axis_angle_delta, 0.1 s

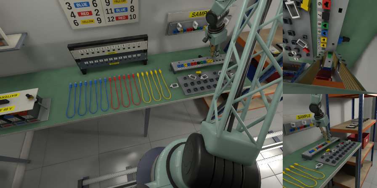R 699 -525 928, 0 -43 -90, 100 1 -1, 29. Base. Camera 49 195 1579, 53 -12 -84, -22 -98 0

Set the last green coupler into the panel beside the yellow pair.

position: 0.0 -0.4 -0.6; rotation: -0.40 -0.89 0.19 0.2
base: 0.0 0.0 0.0
